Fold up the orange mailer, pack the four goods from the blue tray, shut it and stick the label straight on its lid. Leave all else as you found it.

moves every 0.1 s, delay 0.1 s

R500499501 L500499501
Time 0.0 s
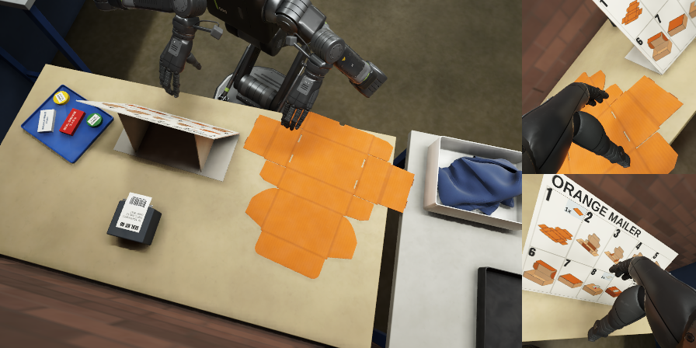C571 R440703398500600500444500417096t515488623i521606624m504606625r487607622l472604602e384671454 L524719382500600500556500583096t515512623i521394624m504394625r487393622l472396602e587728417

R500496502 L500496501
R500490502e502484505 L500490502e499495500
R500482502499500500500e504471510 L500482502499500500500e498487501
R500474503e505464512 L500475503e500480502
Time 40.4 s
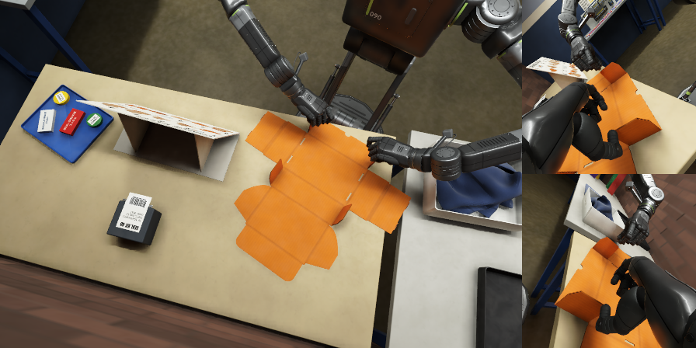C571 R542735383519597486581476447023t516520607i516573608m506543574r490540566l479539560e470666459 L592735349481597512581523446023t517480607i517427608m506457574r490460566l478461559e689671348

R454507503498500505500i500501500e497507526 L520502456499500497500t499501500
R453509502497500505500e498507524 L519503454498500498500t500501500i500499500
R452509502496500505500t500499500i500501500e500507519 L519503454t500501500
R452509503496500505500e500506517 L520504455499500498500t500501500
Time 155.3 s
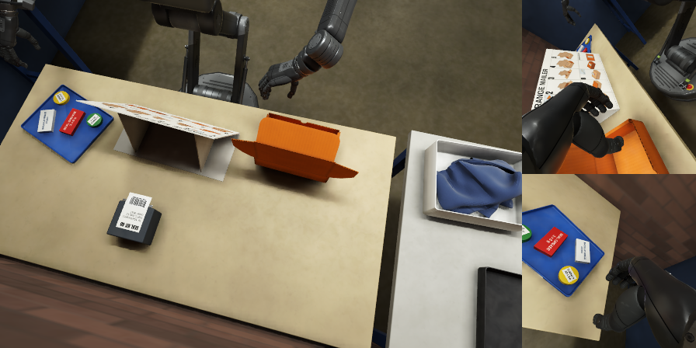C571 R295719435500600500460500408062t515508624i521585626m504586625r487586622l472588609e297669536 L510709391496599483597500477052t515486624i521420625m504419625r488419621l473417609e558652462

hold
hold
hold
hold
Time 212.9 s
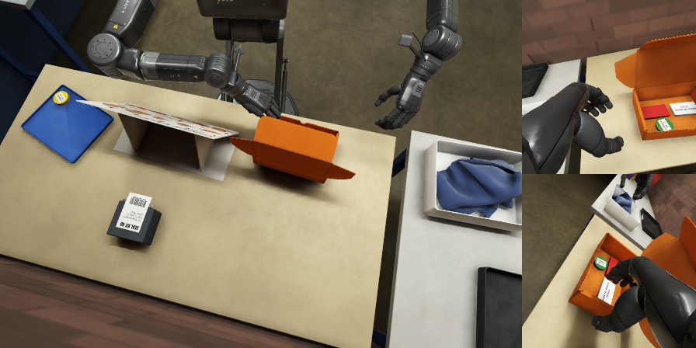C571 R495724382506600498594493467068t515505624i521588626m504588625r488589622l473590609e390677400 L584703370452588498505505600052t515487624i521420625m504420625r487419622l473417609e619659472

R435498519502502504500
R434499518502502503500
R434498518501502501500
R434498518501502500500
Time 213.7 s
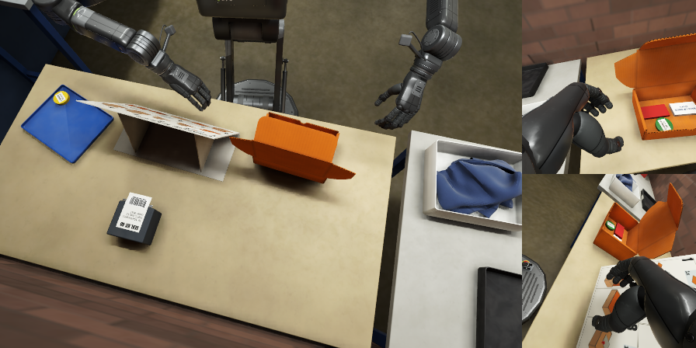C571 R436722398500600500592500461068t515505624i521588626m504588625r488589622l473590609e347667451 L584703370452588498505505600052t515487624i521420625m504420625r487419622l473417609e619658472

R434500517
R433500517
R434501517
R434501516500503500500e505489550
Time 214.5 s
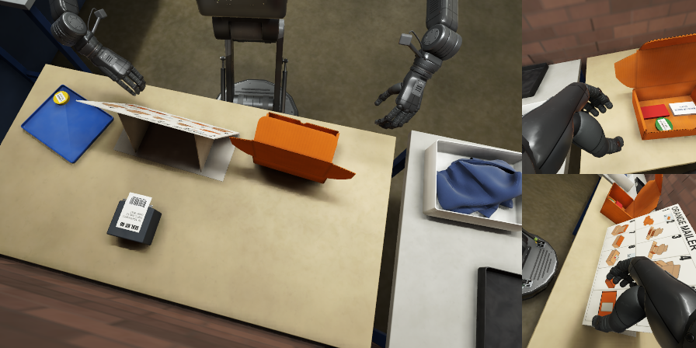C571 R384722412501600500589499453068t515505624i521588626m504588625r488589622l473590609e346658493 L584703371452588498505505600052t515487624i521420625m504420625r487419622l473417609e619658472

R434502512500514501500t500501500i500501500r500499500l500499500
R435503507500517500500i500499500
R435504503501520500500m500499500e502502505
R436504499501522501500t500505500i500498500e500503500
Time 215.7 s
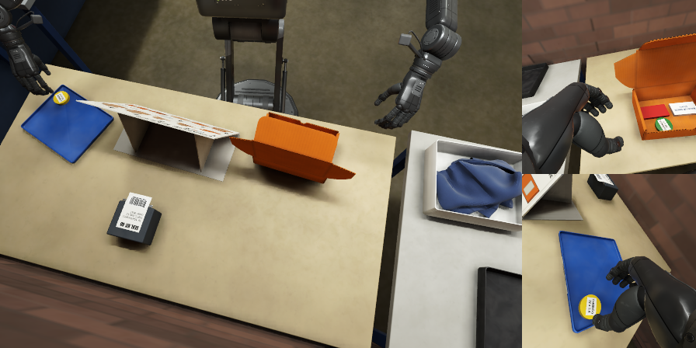C571 R307734416501600500527499404064t515507624i521587626m504586625r488587622l473588609e345661490 L584703371453588498505505600052t515487624i521420625m504420625r487419622l473417609e619659472

R499511498
hold
hold
hold
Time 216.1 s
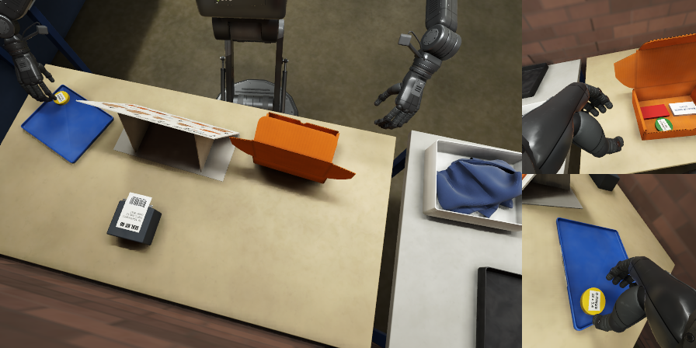C571 R306739415500600499527499404064t515507624i521587626m504586625r488587622l473588609e345661488 L584703371453588498505505600052t515487624i521420625m504420625r487419622l473417609e619659472

R500499499
R500509498
R499525497
R499533497
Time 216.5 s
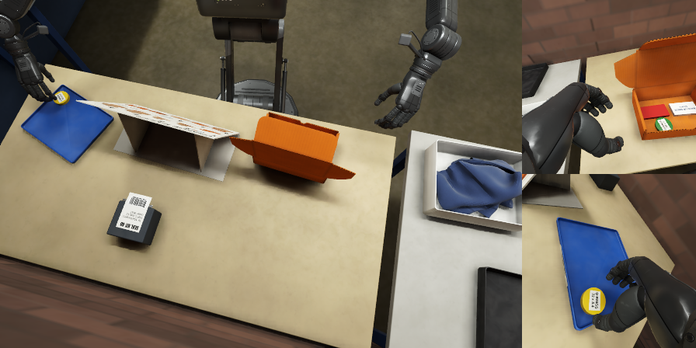C571 R306741415500600499527499404064t515507624i521587626m504586625r488587622l473588609e345662488 L584703371453588498505505600052t515487624i521420625m504420625r487419622l473417609e619659472

R499529498
R499519499
R500508500
hold
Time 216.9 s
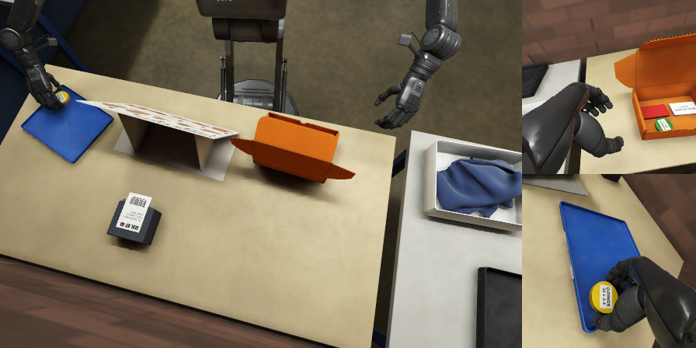C571 R305753415500600500527499404064t515507624i521587626m504586625r488587622l473588609e344664480 L583703370453588498505505600052t515487624i521420625m504420625r487419622l473417609e619659472

R501500500501500500500
Rt500506500i500495500m500494500r500495500l500493500
Rt500512500i500490500m500488500r500489500l500488500
Rt500512500i500489500m500488500r500488500l500488500
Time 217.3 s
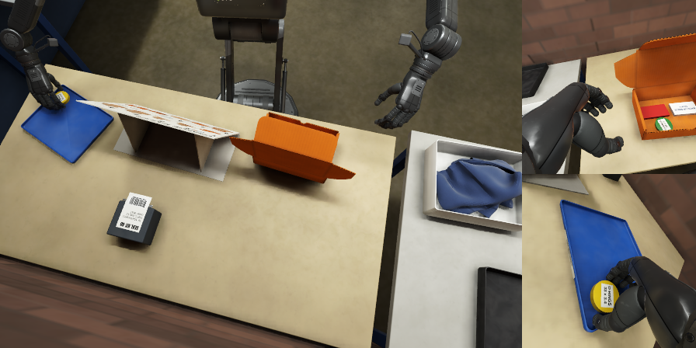C571 R305753415500600500527500404059t515510624i521584626m504584625r488584622l473584609e344664480 L584703371453588498505505600052t515487624i521420625m504420625r487419622l473417609e619659472

Rt500501500i500499500m500499500r500495500l500497500
Rt501516498i500494499m500498499r500499500
Rt502533492i500485497m500494498
Rt504543486i499478495m500489497
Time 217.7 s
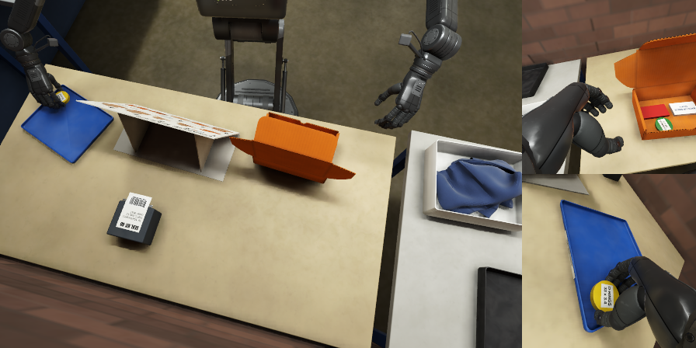C571 R305753415500600500527500404049t515516624i521580625m504580625r488576622l473578609e344664480 L584703371453588498505505600052t515487624i521420625m504420625r487419622l473417609e619659472

Rt503540487i499477495m501488497
Rt504541485i499473494m501484496r500496500l500496500
Ri499472494
hold
hold
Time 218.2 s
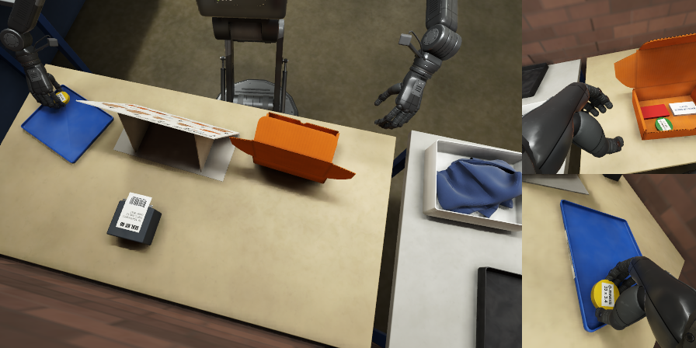C571 R305753415500600500527500404047t515518624i521580625m504580625r488573622l473575609e344664480 L584703371453588498505505600052t515487624i521420625m504420625r487419622l473417609e619659472

R500477499t503538487i499474495
R500458499t503537488m501485497
R500465500t503532490i499477495m501486497
Rt503531491i499478496
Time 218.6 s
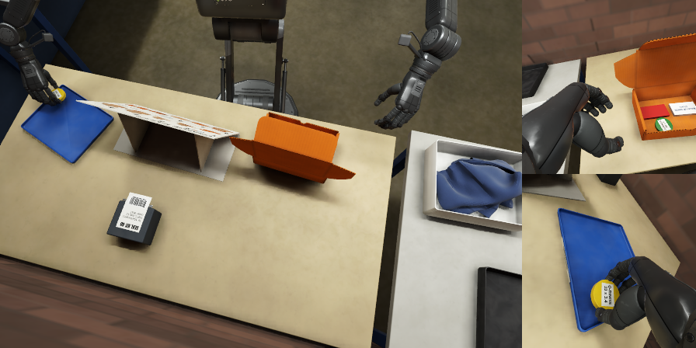C571 R305744415500600500527500404047t515518624i521580626m504580625r488572622l473574609e345662485 L583703370453588498505505600052t515487624i521420625m504420625r487419622l473417609e619659472

R500498498
Rm500487497
R501497500
R506482508
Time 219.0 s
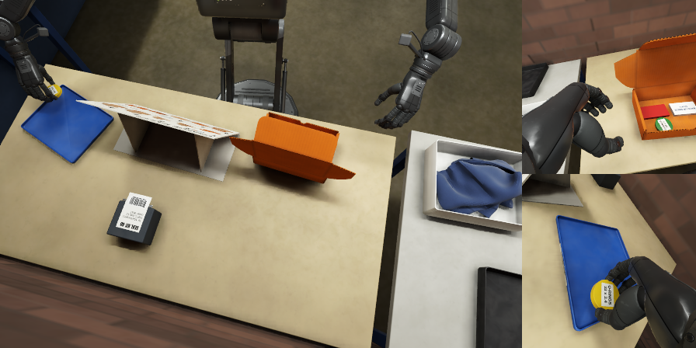C571 R305741415500600500527500404047t516518624i521580626m504580625r488572622l473574609e345662487 L584703371453588498505505600052t515487624i521420625m504420625r487419622l473417609e619659472

R514467514500499500500
R529467511500492500500
R545477504500484500500
R557486498500479500500
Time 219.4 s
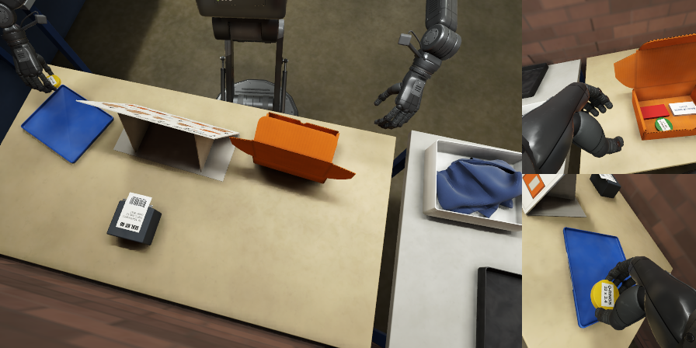C571 R312731419500600500532500405047t516518624i521580626m503580625r488572622l473574609e347659497 L583703371453588498505505600052t515487624i521420625m504420625r487419622l473417609e619659472

R564490495500477499500t502532490m501487497
R567491494500476499500
R569491494500476499500e502499505
R568492494500477499500t502534490i499477495m501486497e500501500
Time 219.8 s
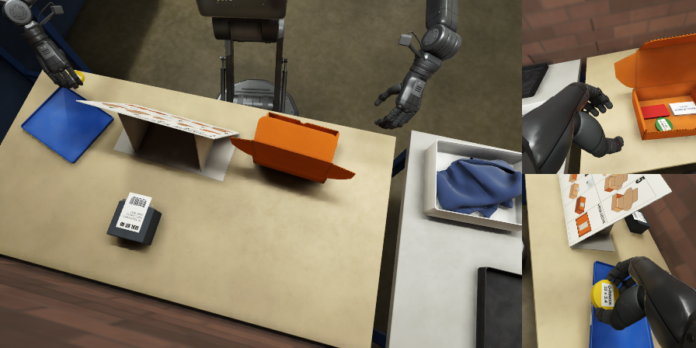C571 R338726418500600500560500420047t516518624i521580626m503580625r488572622l473574609e350657503 L584703370453588498505505600052t515487624i521420625m504420625r487419622l473417609e619659472

R568493491500478499500e497502493
R567496487501481499500e494502486
R567497484501484499500
R567498482500486499500
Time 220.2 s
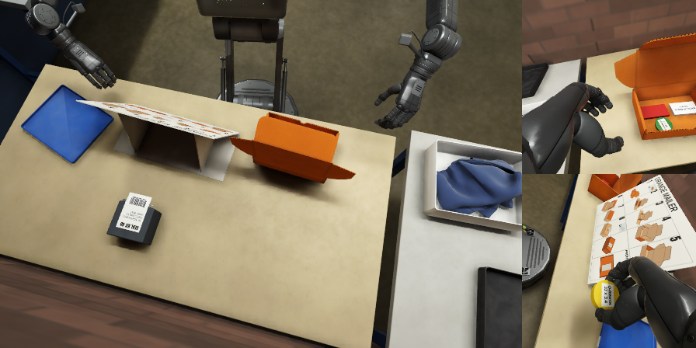C571 R366723415500600500582500443047t515518624i521580625m503580625r488572622l473574609e348657500 L584703371453588498505505600052t515487624i521420625m504420625r487419622l473417609e619659472

R566498481500487499500
R567498481500490499500
R565499481500494500500
R565499482
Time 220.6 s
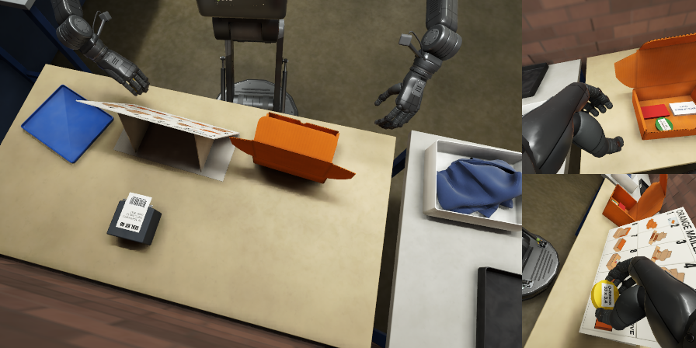C571 R395722408500600501591500459047t515518624i521580625m503580625r488572622l473574609e344659485 L584703371453588498505505600052t515487624i521420625m504420625r487419622l473417609e619659472

R565499482
R566499481e504512437
R567500481e511512431
R565499481499500499500e520511429
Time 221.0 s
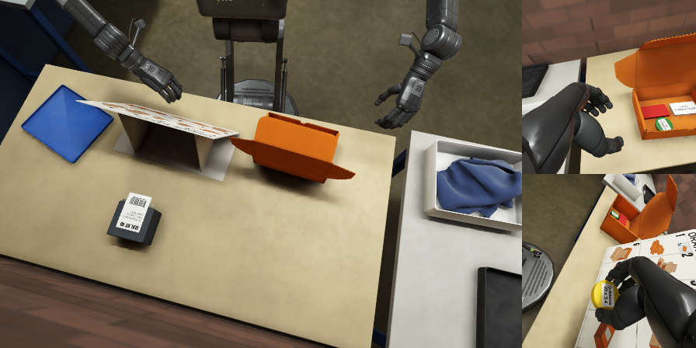C571 R423722401499600501592501462047t515518624i521580625m503580625r488572622l473574609e345665460 L584703371453588498505505600052t515487624i521420625m504420625r487419622l473417609e619659472

R565500482e528512429
R564501482500499499500e535511431
R565501483e543510434
R565501482500499500500e550509438
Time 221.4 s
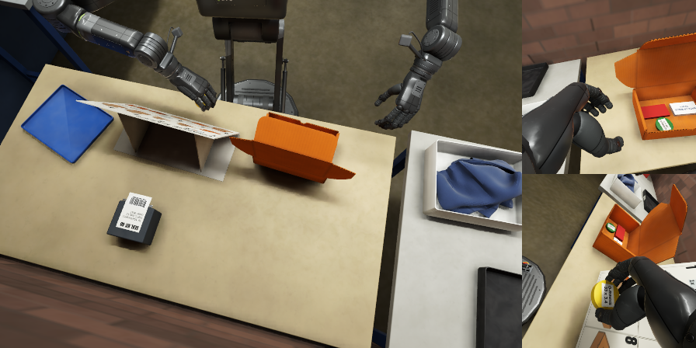C571 R452722394500600501593500462047t515518624i521580625m503580625r488572622l473574609e356670430 L584703370453588498505505600052t515487624i521420625m504420625r487419622l473417609e619658472

R564501482499498499500e555509446
R563502482498497496500e552511458
R560503481497496493500e549512468
R559504480497496491500
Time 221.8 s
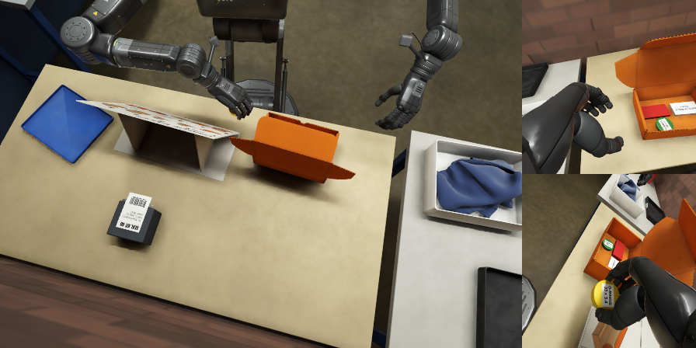C571 R480723387502600500594498466047t515518624i521580625m503580625r488572622l473574609e379674407 L584703370452588498505505600052t515487624i521420625m504420625r487419622l473417609e619658472

R558506480496496491500
R553509480496496491500
R547516482497496492500
R535526485498498495500
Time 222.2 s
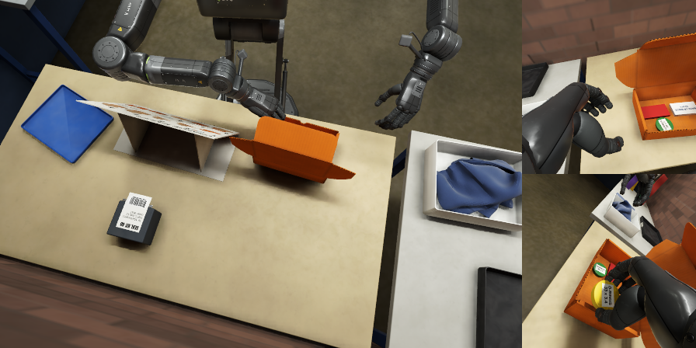C571 R506726379514599496595485472047t515518624i521580625m503580625r488572622l473574609e398681398 L584703370453588498505505600052t515487624i521420625m504420625r487419622l473417609e619658472

R524536488499500499500
R514545491501501505500e528515499
R507548493502500510500
R502540496503500511500
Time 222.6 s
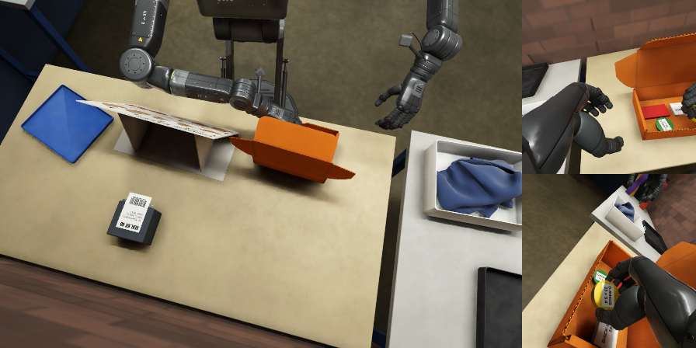C571 R519740374515599497595484474047t515518624i521580625m503580625r488572622l473574609e412688396 L584703370453588498505505600052t515487624i521420625m504420625r487419622l473417609e619658472

R500527498502500509500
R498513499501501506500
R498504500
hold
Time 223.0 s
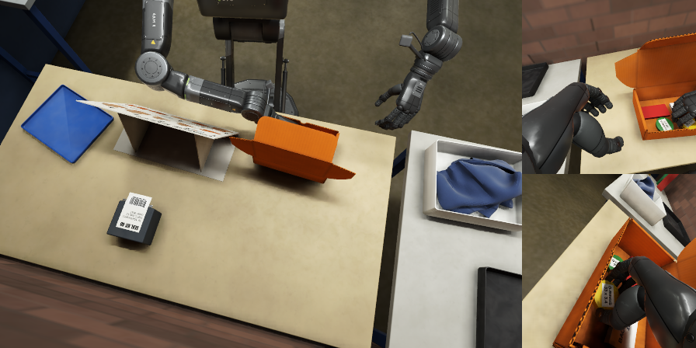C571 R520753373502600500596498474047t515518624i521580625m503580625r488572622l473574609e420691396 L584703370452588498505505600052t515487624i521420625m504420625r487419622l473417609e619658472

hold
Rt502526494i499483498m501489498
Rt501509499i499494500m501496500
Rt500499500i500501500m500501500r500501500l500501500
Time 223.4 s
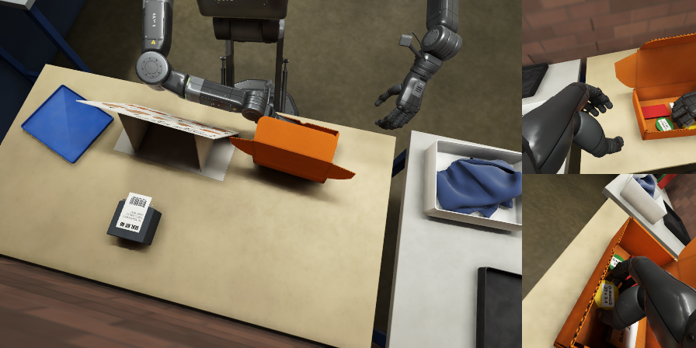C571 R520753373502600500596498473047t515518624i521580626m503580626r488572622l473574609e420691396 L584703370452588498505505600052t515487624i521420625m504420625r487419622l473417609e619658472

Rt500499500i500501500m500501500r500502500l500502500
Rt500499500i500502500m500502500r500503500l500503500
Rt500498500i500502500m500502500r500503500l500503500
Rt500493500i500505500m500505500r500507500l500507500
Rt500486499i500510499m500510499r500514500l500511500
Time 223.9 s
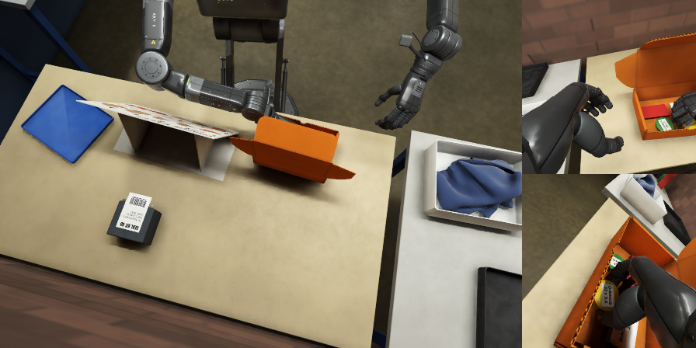C571 R519753373502600500596498473052t515515624i521583626m503583626r488575622l473577609e420691396 L584703370452588498505505600052t515487624i521420625m504420625r487419622l473417609e619658472

Rt500485499i500508499m501508499
Rt500488499i500503500m501503500
R499497500499500499500t500499500i500498500m500498500
R499489501499500496500t500504501
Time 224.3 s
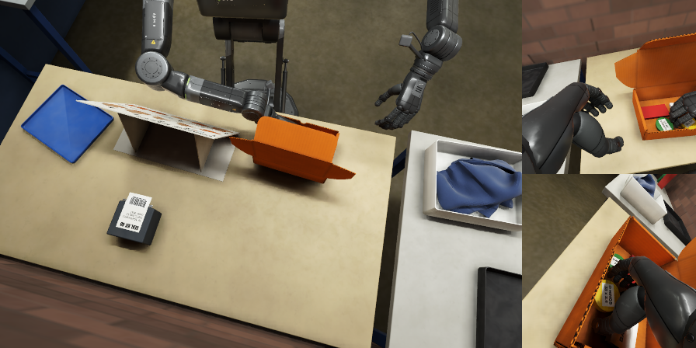C571 R519753373502600500596498473076t515500624i521592625m504591625r488588622l473588609e420691396 L584703370452588498505505600052t515487624i521420625m504420625r487419622l473417609e619658472

R498480501498500492500
R498470501497500489500
R497467502497500488500
R498477502498500492500t500501500
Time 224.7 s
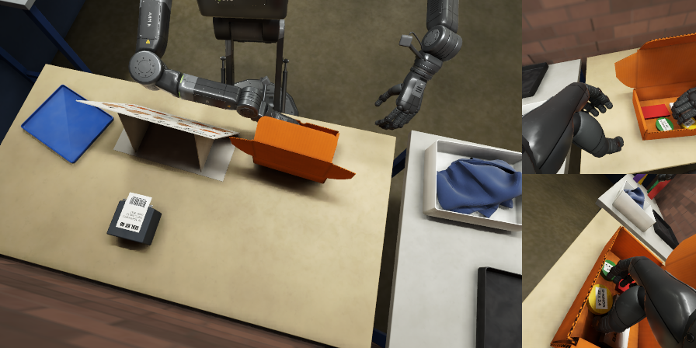C571 R519746373512599497596488474070t515504624i521589625m504589625r488589622l473588609e414690397 L584703370452588498505505600052t515487624i521420625m504420625r487419622l473417609e619658472

R499492501
hold
hold
hold
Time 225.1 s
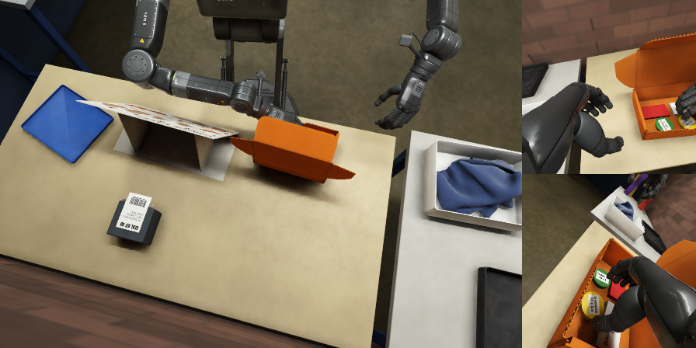C571 R519740374518598495595481474069t515505624i521589625m504589625r488589622l473588609e411690397 L584703370452588498505505600052t515487624i521420625m504420625r487419622l473417609e619658472

hold
R498499500 B500501500
R497499500
B499502499
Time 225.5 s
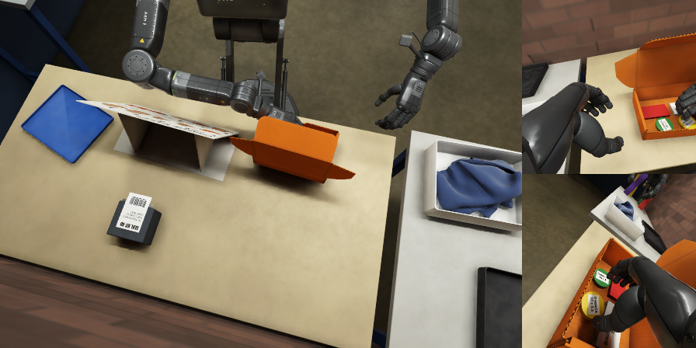C571 R519740374518598495595481474069t515505624i521589625m504589625r488589622l473588609e411690397 L584703370453588498505505600052t515487624i521420625m504420625r487419622l473417609e619658472

R497499501500499500500 B499503499
R496499501 B499504498
R496499500 B500505498
R495499500 B499505498
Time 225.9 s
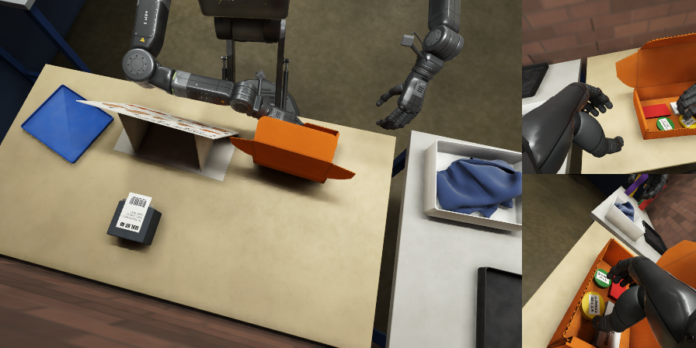C571 R519740374518598495595481474069t515505624i521589625m504589625r488589622l473588609e411690398 L585703370452588498506505600052t515487624i521420625m504420625r487419622l473417609e620658472

R495499500 B499505499
R494499500e497496499 B499506498
R494499501500499500500 B499507498
R494499500 B499507497
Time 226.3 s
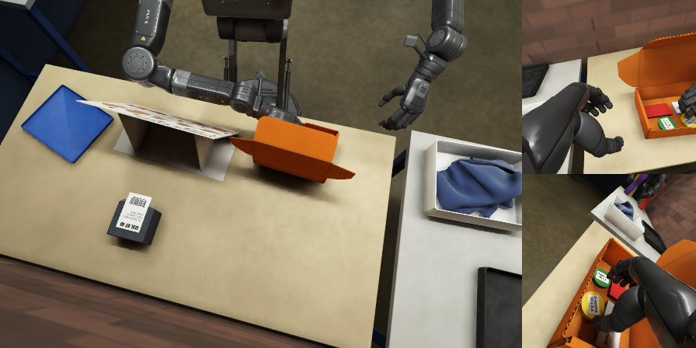C571 R519740373518598495595481474069t515505624i521589625m504589625r488589622l473588609e411689399 L587703370452588499506505600052t515487624i521420625m504420625r487419622l473417609e622658472

R494500500500499500500 B499508497
R492500500 B498509497
R492500501 B498509497
R492499501500499500500 B498509497
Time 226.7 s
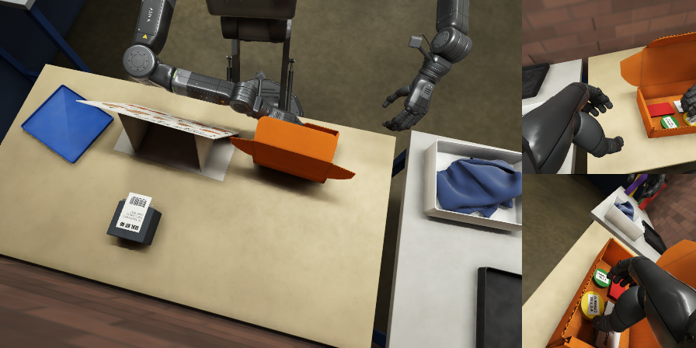C571 R519740374518598495595481474069t515505624i521589625m504589625r488589622l473588609e412688400 L590703369452588499507505600052t515487624i521420625m504420625r487419622l473417609e626658471

R491499500 B498510497
R490499499 B498511496
R491499500500499500500 B498511496
R491499500 B498512496
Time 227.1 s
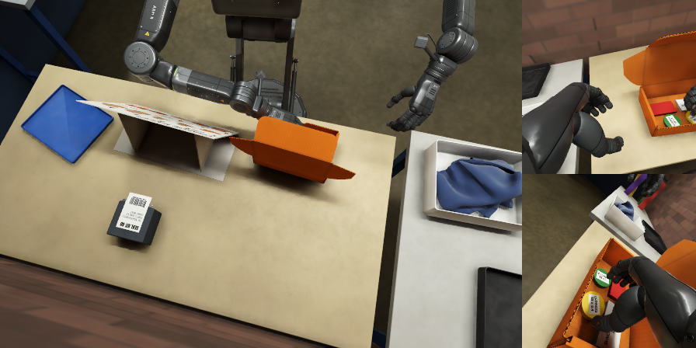C571 R519740374518598495595481474069t515505624i521589625m504589625r488589622l473588609e412688402 L593703369452588500508505600052t515487624i521420625m504420625r487419622l473417609e630658470

R490499500500499500500 B498512496
R490499500 B498512496
R489499500500499500500 B498513496
R488499500 B498514495
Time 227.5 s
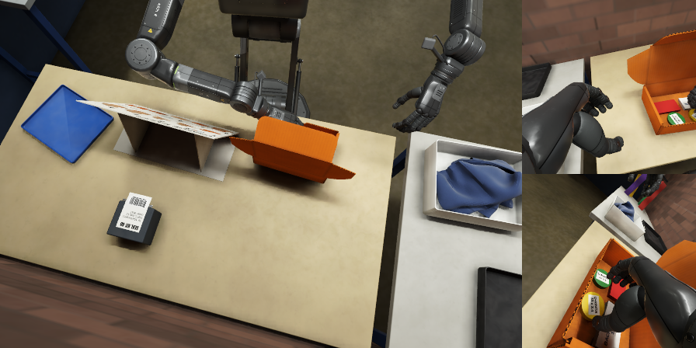C571 R519740374518598495595481474069t515505624i521589625m504589625r488589622l473588609e414687405 L598703368452588500510505599052t515487624i521420625m504420625r487419622l473417609e637658468

R488499500500499500500 B498514495
R489499500 B497514495
R488499499500499500500 B497515495
R487499500 B497515495
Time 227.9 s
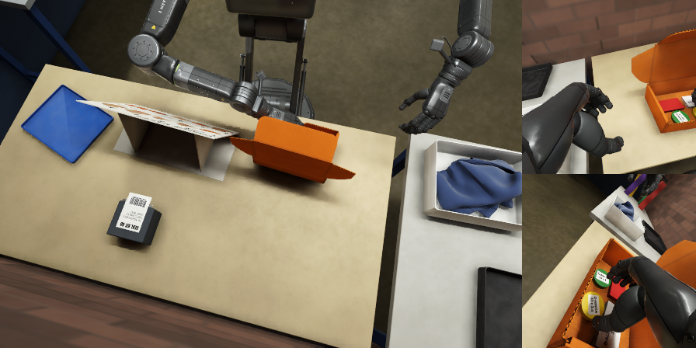C571 R520740374518598495595481474069t515505624i521589625m504589625r488589622l473588609e415687408 L602703367452588501511505599052t515487624i521420625m504420625r487419622l473417609e641658467

R487499500500499500500 B498515495
R487500500500498499500e492496503 B498516494
R487500499 B497516494
R487499499500499500500 B497516495
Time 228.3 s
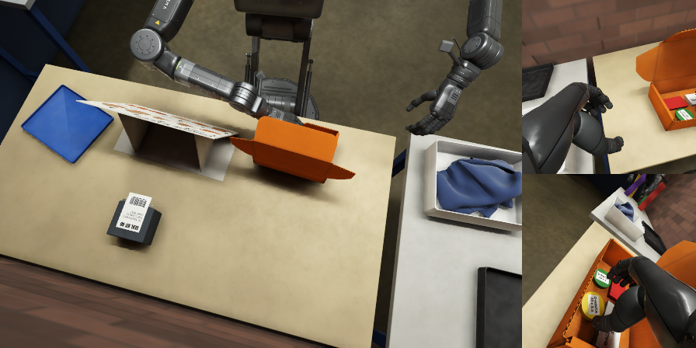C571 R519740374519598495595481475069t515505624i521589625m504589625r488589622l473588609e416686411 L606703366452588502513505599052t515487624i521420625m504420625r487419622l473417609e648658465

R487499500500499500500 B497516495
R487499500500499500500 B497516494
R486500500500499500500 B497517494
R486499500500498500500 B497517494
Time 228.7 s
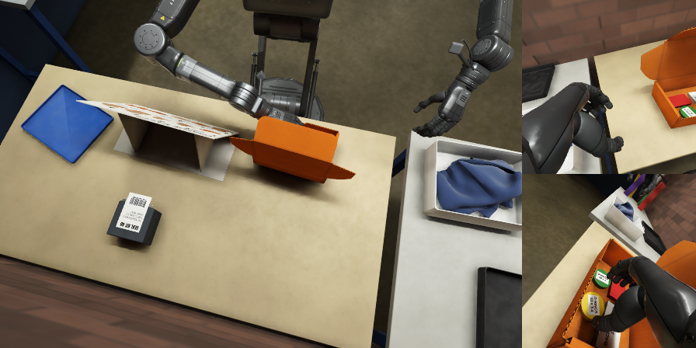C571 R519740374519598495595481474069t515505624i521589625m504589625r488589622l473588609e419685415 L612703365453588502514505599052t515487624i521420625m504420625r487419622l473417609e655658464

R487499500 B497517494
R485499499500499500500 B497517494
R486499500500499500500 B497517494
R486500500500499500500 B497517494
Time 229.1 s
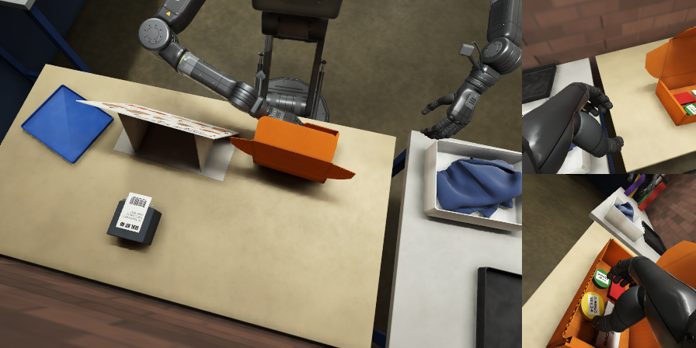C571 R519740374519598495595481475069t515505624i521589625m504589625r488589622l473588609e421685420 L617703363453588503516505599052t515487624i521420625m504420625r487419622l473417609e662658461

R486500500500499500500 B497518494
R485500500501499500500 B497518494
R486499499500498500500 B497517494
R486499499 B497517494
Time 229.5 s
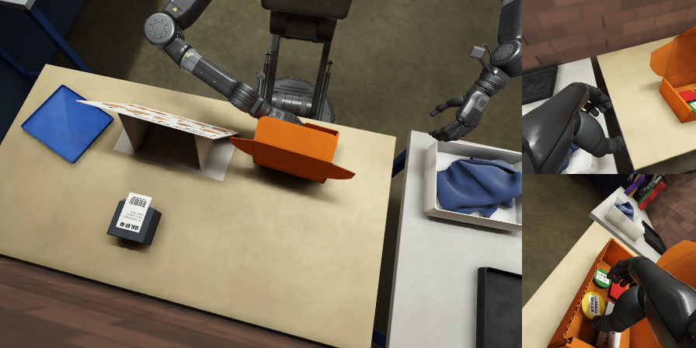C571 R520740374519598495595481474069t515505624i521589625m504589625r488589622l473588609e425686425 L623703362453588504518505598052t515487624i521420625m504420625r487419622l473417609e669658459

R485499500500499500500e494497504 B497518494
R486499500e494496504 B497517494
R486499499500499500500 B497517494
R485500499500498500500 B497517494
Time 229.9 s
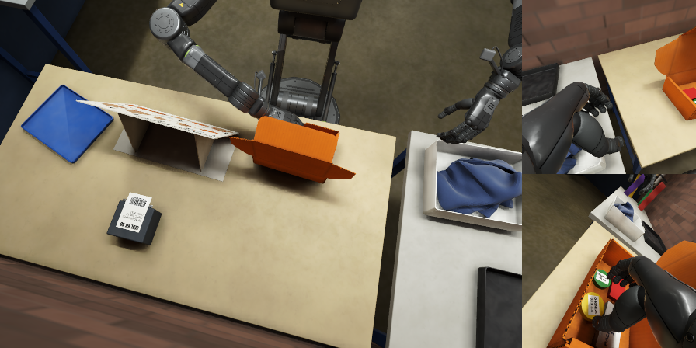C571 R520740374519598495595481474069t515505624i521589625m504589625r488589622l473588609e430685431 L629703360453588505520505598052t515487624i521420625m504420625r487419622l473417609e678658456

R486500500 B497517495
R487499500500499500500 B497517495
R487499500500499500500 B497517494
R487500500500499500500 B497516494
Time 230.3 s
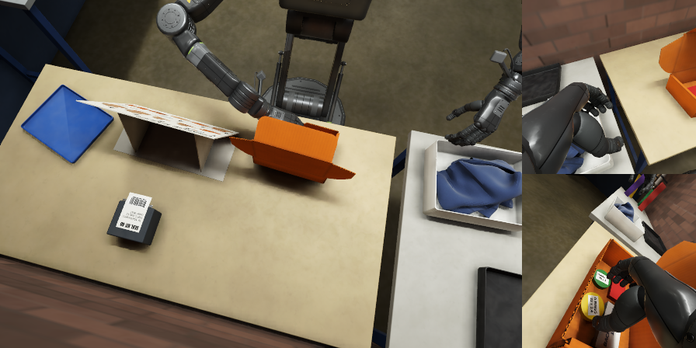C571 R520740374519598495595481475069t515505624i521589625m504589625r488589622l473588609e433685434 L634703358453588506521505598052t515487624i521420625m504420625r487419622l473417609e684658454

R487500500500499500500 B497516494
R487499499500499500500 B497516495
R487499500500499500500 B498516495
R487499500500498500500 B498515495
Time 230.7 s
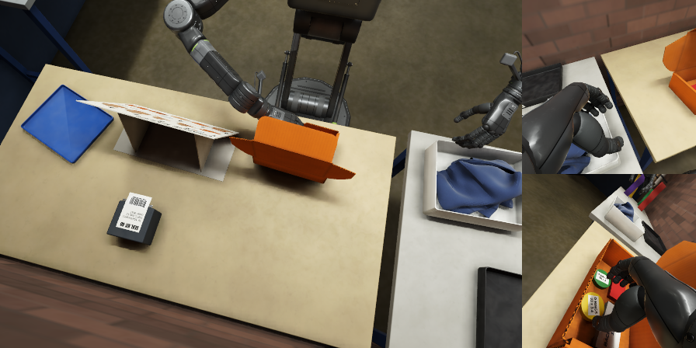C571 R520740374519598495595481474069t515505624i521589625m504589625r488589622l473588609e438686438 L639703357453588507523505597052t515487624i521420625m504420625r487419622l473417609e690658451

R488500499 B497515495
R488500500 B497515495
R488499501500499500500 B498514495
R489499500 B498513495
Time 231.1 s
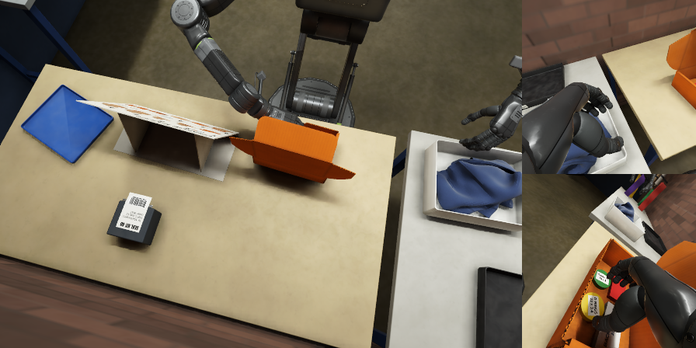C571 R520740374519598495595481475069t515505624i521589625m504589625r488589622l473588609e444686442 L644703355453588507525505597052t515487624i521420625m504420625r487419622l473417609e698658448

R489500499500499500500 B497513495
R489500499 B497513495
R489499500500499500500e498496501 B498513496
R490499500 B498512496
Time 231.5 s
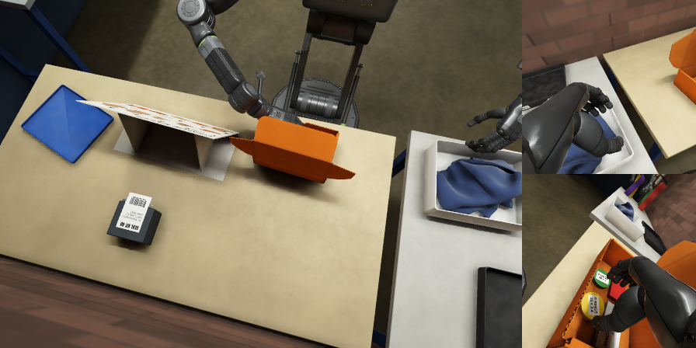C571 R520740374519598495595481475069t515505624i521589625m504589625r488589622l473588609e448686444 L648703353453588508526505596052t515487624i521420625m504420625r487419622l473417609e703658446

R491499500500499500500 B498512496
R491500500 B498511496
R491500500500499500500 B498510497
R491500500 B498510497
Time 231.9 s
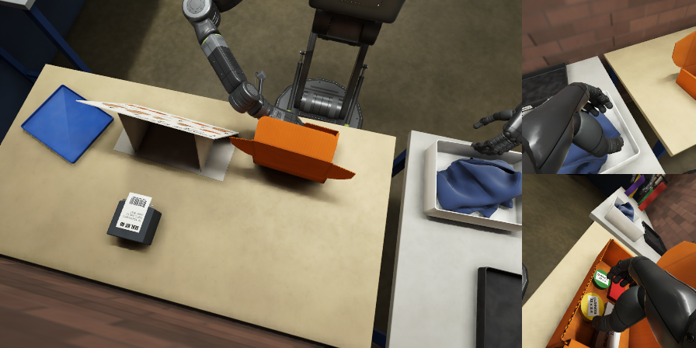C571 R520740373519598495595481475069t515505624i521589625m504589625r488589622l473588609e451685446 L651703352453588509527505596052t515487624i521420625m504420625r487419622l473417609e707658444

R492499501 B499509497
R493499500 B499509497
R493499499500499500500 B498508497
R492500500 B498508497
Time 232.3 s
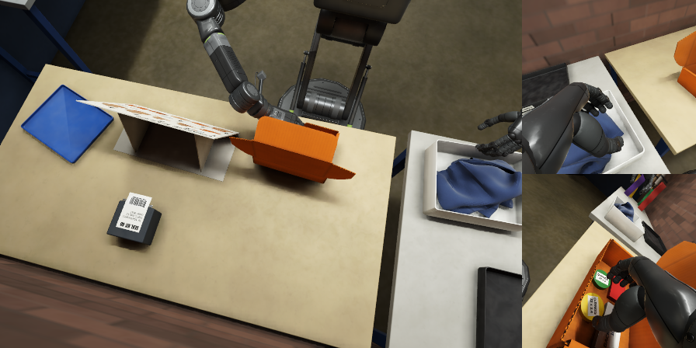C571 R520740373519598495595481475069t515505624i521589625m504589625r488589622l473588609e454685447 L654703351453588509528505596052t515487624i521420625m504420625r487419622l473417609e711658443

R494499501 B499507497
R494499501 B499507498
R495499500500499500500 B499506498
R495500500 B499505498
